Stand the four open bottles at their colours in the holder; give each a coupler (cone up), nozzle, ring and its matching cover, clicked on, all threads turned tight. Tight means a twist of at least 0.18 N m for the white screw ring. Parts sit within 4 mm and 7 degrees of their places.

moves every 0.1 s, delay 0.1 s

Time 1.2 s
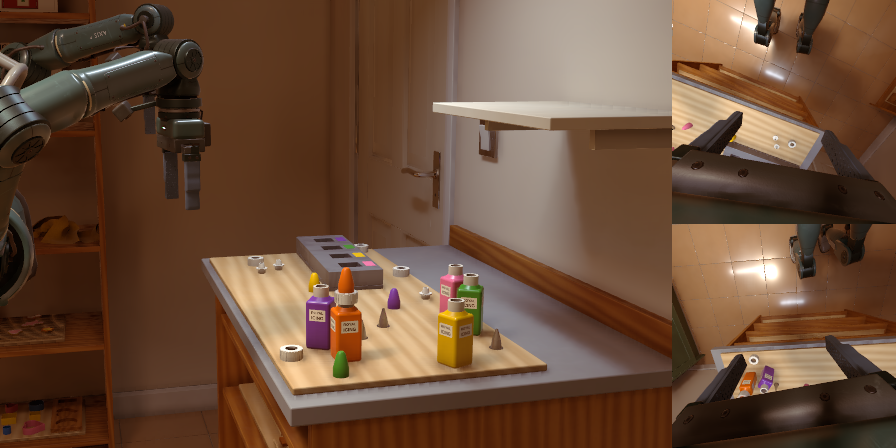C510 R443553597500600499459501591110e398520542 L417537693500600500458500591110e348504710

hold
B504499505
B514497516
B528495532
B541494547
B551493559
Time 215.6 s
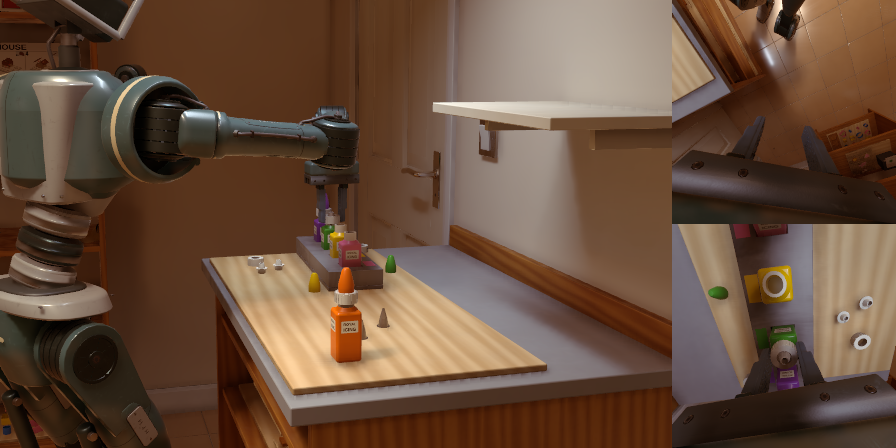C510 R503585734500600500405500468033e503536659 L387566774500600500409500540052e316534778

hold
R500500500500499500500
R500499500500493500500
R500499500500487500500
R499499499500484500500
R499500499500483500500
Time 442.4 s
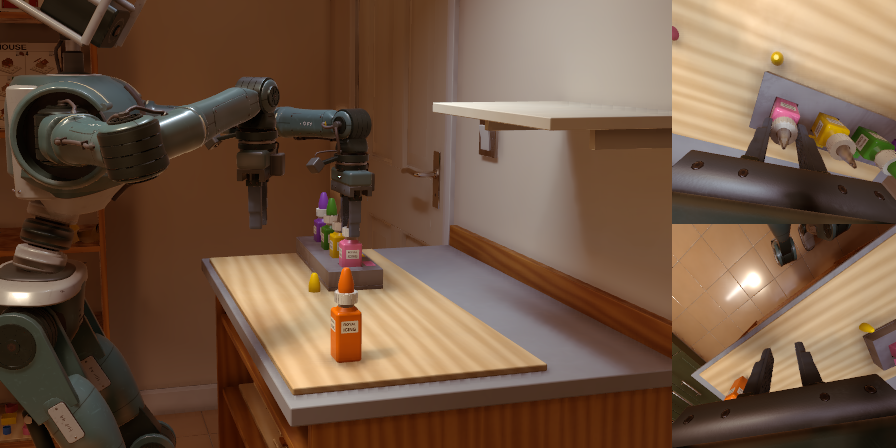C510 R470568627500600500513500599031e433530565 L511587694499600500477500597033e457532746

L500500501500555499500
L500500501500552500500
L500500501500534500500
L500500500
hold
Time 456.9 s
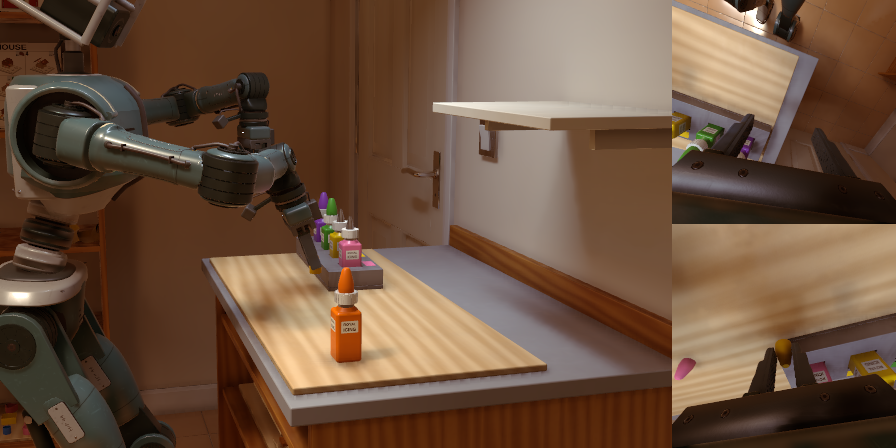C510 R495595679533594506482500598022e461544602 L457570761500600499464501593080e408529816

R509458525
R511460529
R511463531
R512468534
R514473537
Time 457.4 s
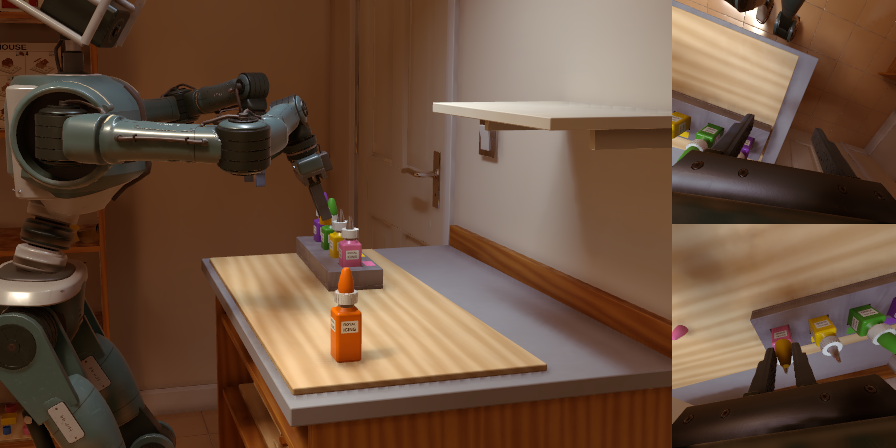C510 R500574693533594506482500598022e466533616 L457570761500600499464501593080e408529816

R515481541
R514490541
R511501531
R507509518
R503508507
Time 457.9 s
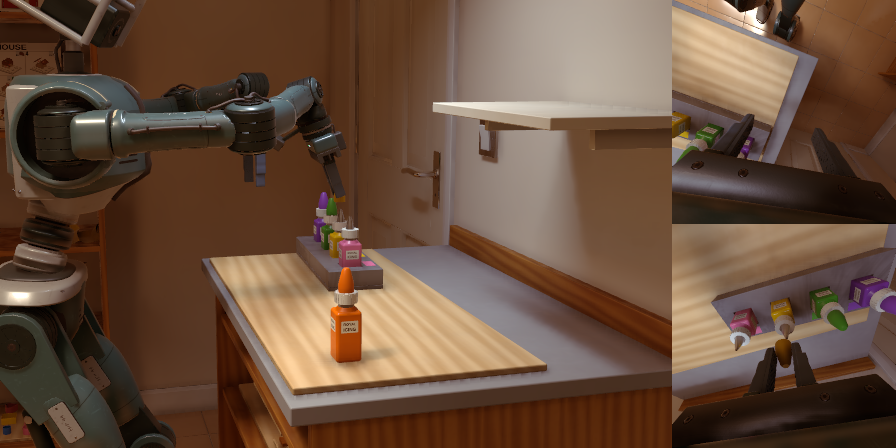C510 R507568712533594506482500598022e467527637 L457570761500600499464501593080e408529816

hold
R500500500
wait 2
R500504500500500500490
R500509500
R500514499
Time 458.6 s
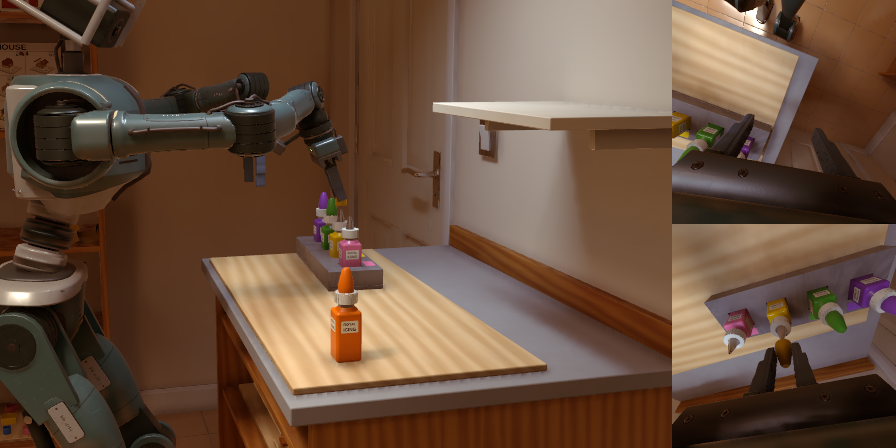C510 R507570713533594506482500598022e467529639 L457570761500600499464501593080e408529816

R500517499
R499516500
R500513500
R500511500
R500510500
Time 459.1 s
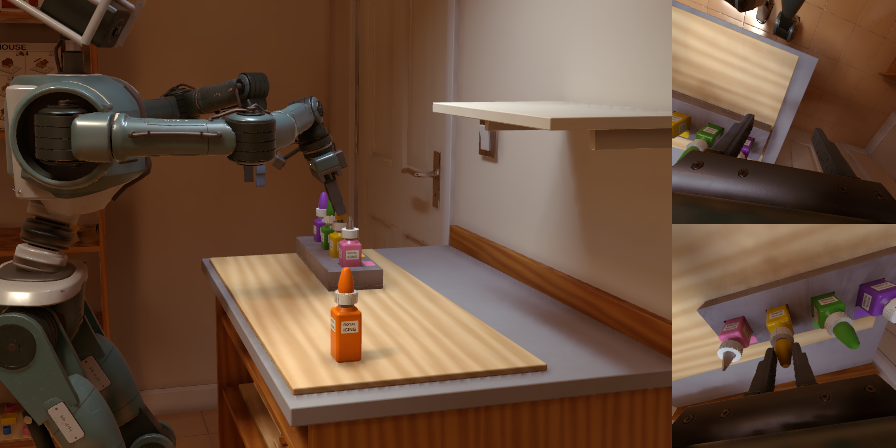C510 R507578713533594506482500598022e467532639 L457570761500600499464501593080e408529816

R500513500
R500517500
hold
R500517500
hold
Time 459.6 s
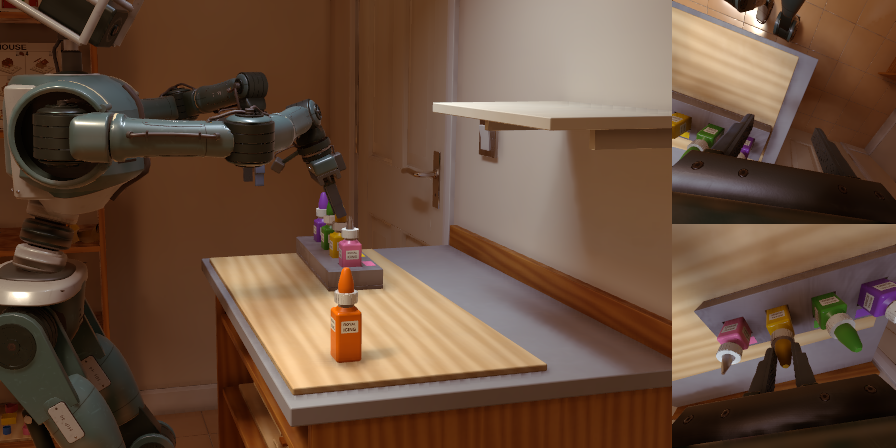C510 R507578713536593507483500598022e467533638 L457570761500600499464501593080e408529816

hold
R500510500
R500503500
R500497500
R500493500
R500492500
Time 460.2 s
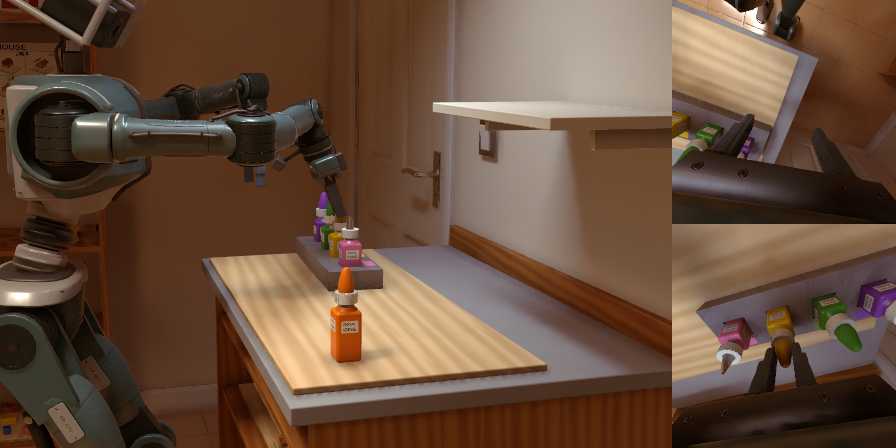C510 R507578713533594506482500598022e467533638 L457570761500600499464501593080e408529816

R500495500
hold
hold
L500500500
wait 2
R500504500
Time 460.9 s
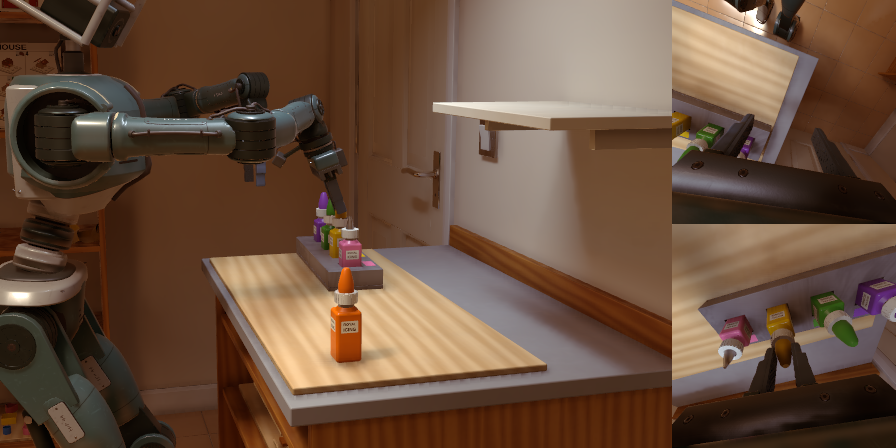C510 R507576713533594506482500598022e467531639 L457570761500600499464501593080e408529816

R500508500500499500512
R500507500
hold
hold
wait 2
R500487499
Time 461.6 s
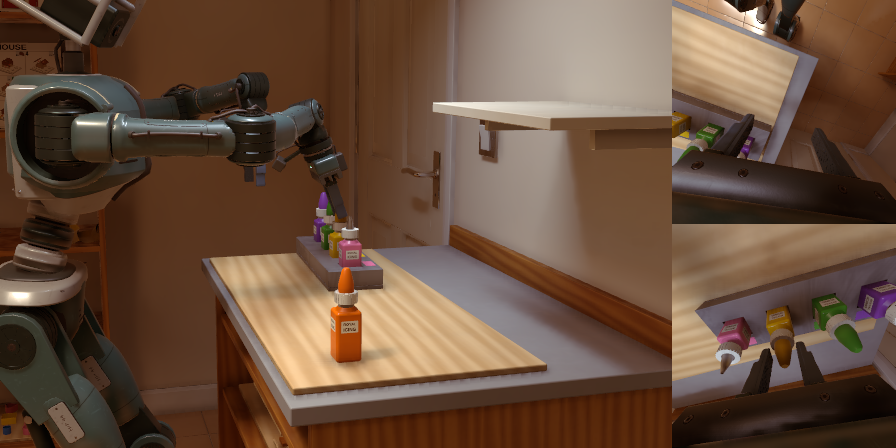C510 R507578713533594506481500598034e467533638 L457570761500600499464501593080e408529816

R500473497500501500506
R500464488500502501500
R501466476500503503500
R502479461499505505500
R502495451499507506500
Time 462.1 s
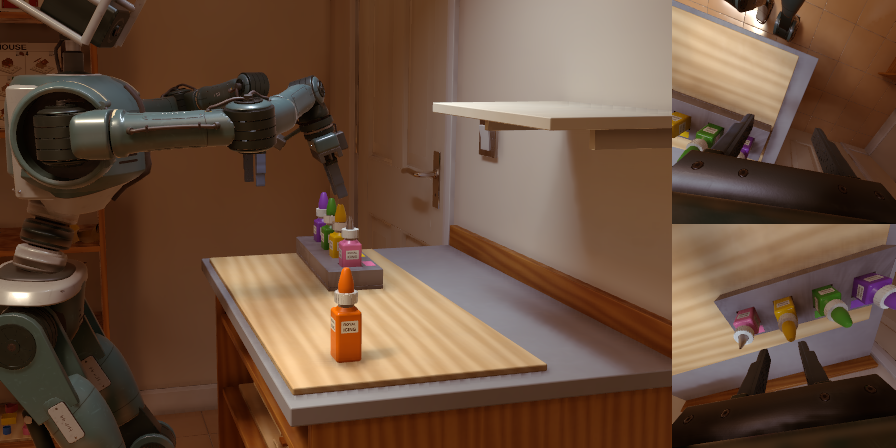C510 R507565708532595505484500599040e467526635 L457570761500600499464501593080e408529816

R503505446499508507500
R503508444499508507500
R502511446499508507500
R502516449499507507500
R502522451499507506500
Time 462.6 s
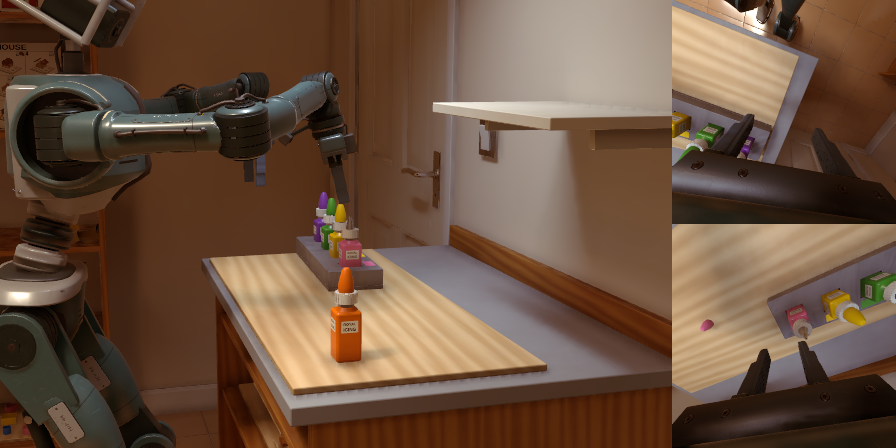C510 R508567680521598501498500600040e466528613 L457570761500600499464501593080e408529816

R503525452500507506500
R502526451500507506500
R502526451500507506500
R502526452500507506500
R502527453500506506500
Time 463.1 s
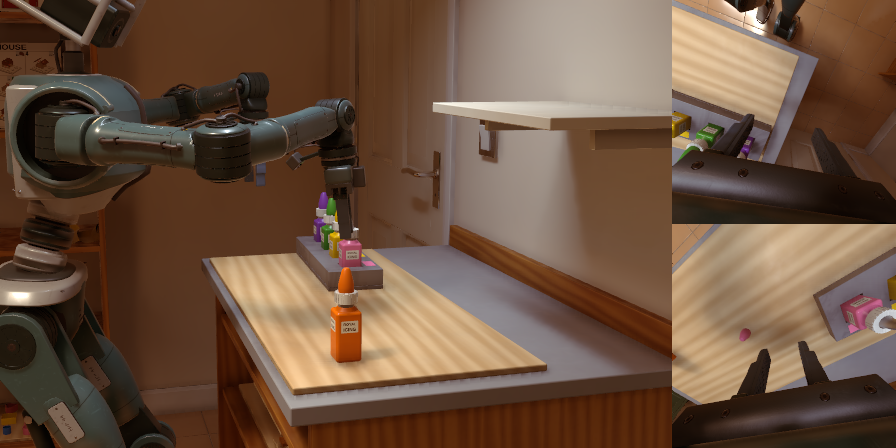C510 R509579654510600499511500599040e459534595 L457570761500600499464501593080e408529816

R502529456501506506500
R501531462501506505500
R500530475500504503500
R500526488
R500515497
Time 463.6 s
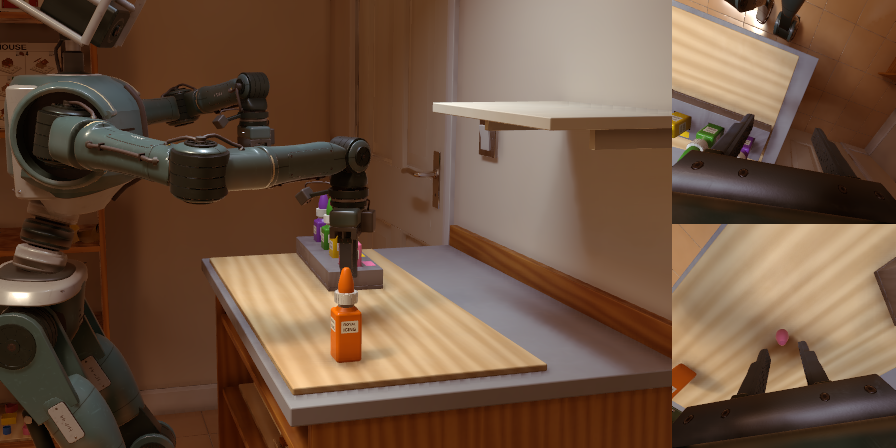C510 R509593634500600500521500598040e452541585 L457570761500600499464501593080e408529816

R500505500500500500500
hold
hold
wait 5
R500508502
R500516503
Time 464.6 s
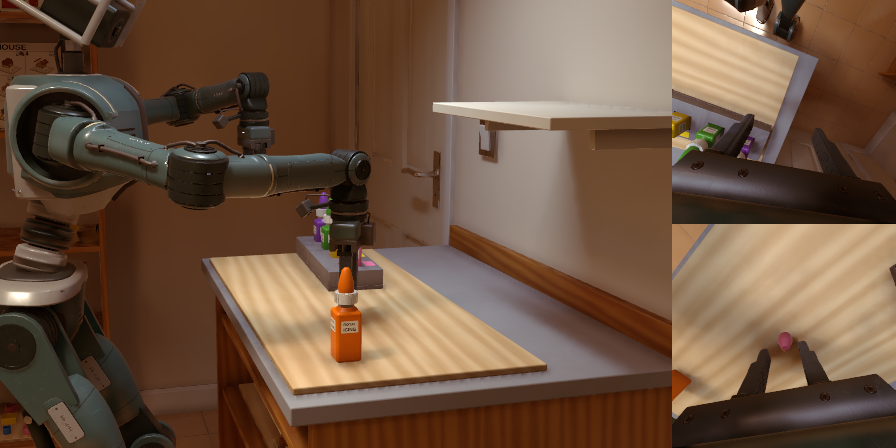C510 R509599633500600500521500598040e452542585 L457570761500600499464501593080e408529816

R499519502
R500515501500500500476
R500509501
hold
hold
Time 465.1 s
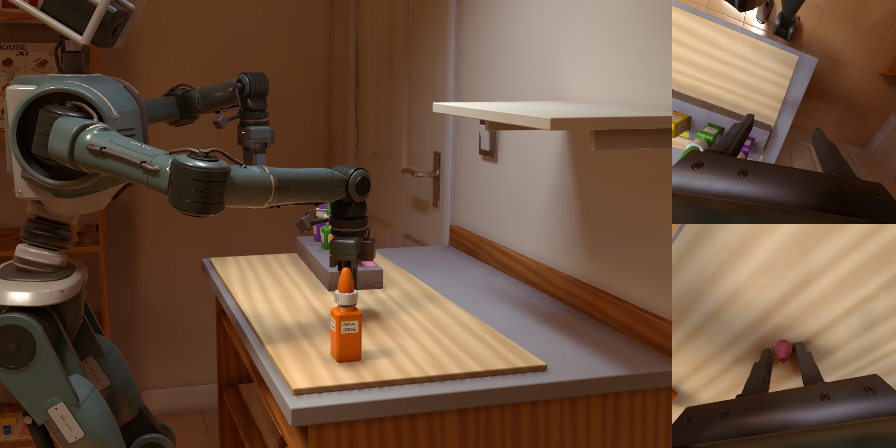C510 R509606633500600500521500598028e452545586 L457570761500600499464501593080e408529816

hold
hold
R500500500500500500493
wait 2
R500489503
R501478509
R501471522
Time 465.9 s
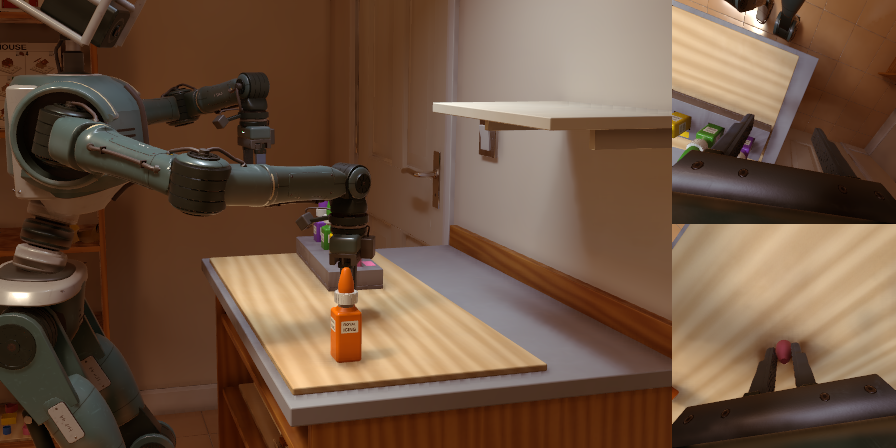C510 R509603634500600500521500598021e452545586 L457570761500600499464501593080e408529816

R501471534
R501471540
R502471541
R502471542
R501472542
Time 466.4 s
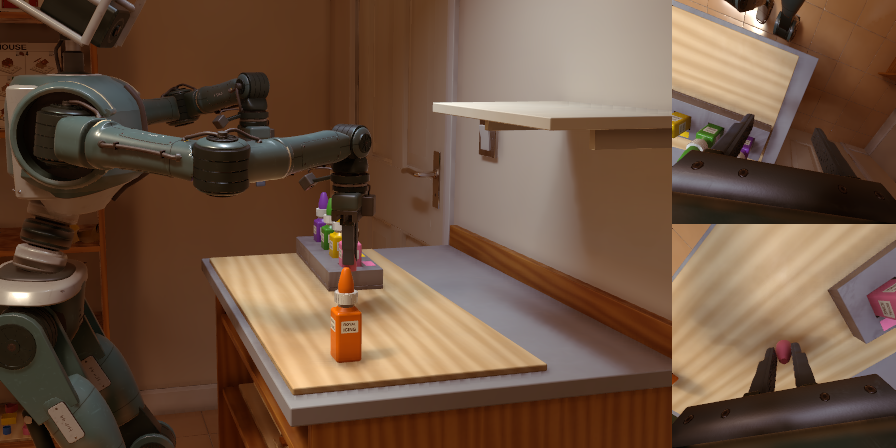C510 R510588653500600500521500598021e459539596 L457570761500600499464501593080e408529816

R501472541
R501471541
R501472542
R501474542
R502478543
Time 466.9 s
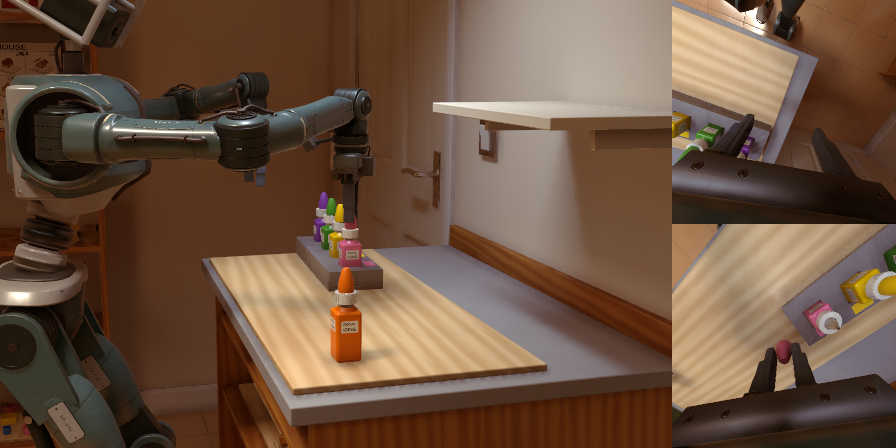C510 R511572675500600499521501598021e466532615 L457570761500600499464501593080e408529816

R502484543
R501497532
R500507519
R500508507501500500500
R500504502
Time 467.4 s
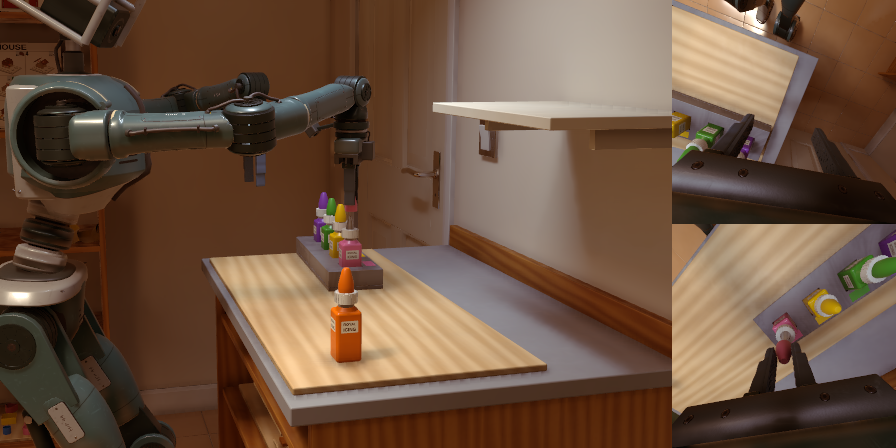C510 R512569692500600500521500598021e467527633 L457570761500600499464501593080e408529816

hold
hold
hold
R500504501500500500490
R499508501
R499513501
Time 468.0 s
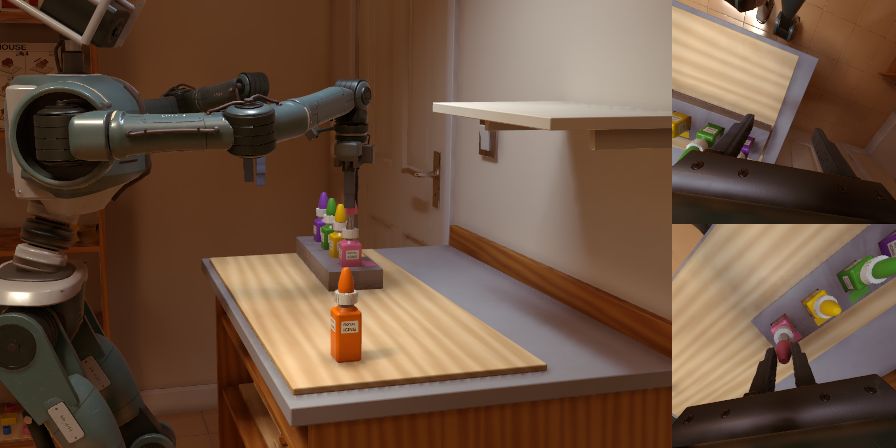C510 R512571692500600500521500598021e467528633 L457570761500600499464501593080e408529816

R499516500
R499516500
R500512500
R500509500
R500510500
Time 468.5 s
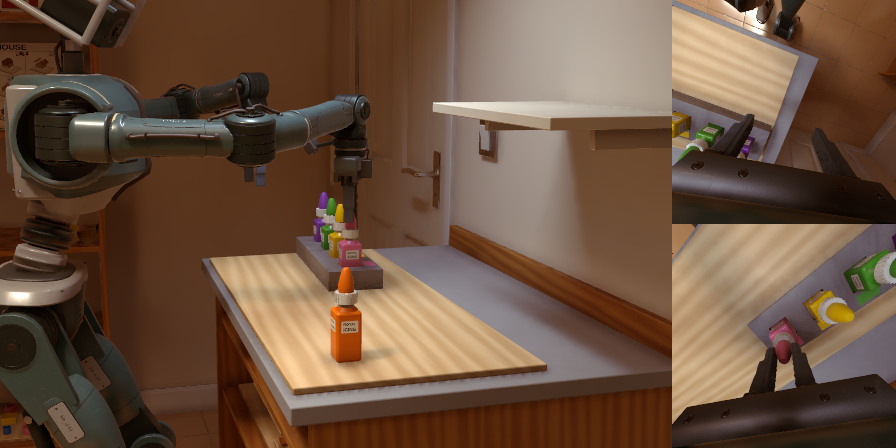C510 R511577692500600500521500598021e467532633 L457570761500600499464501593080e408529816

R500513500
R500516500
R500517500
hold
hold
R500509500
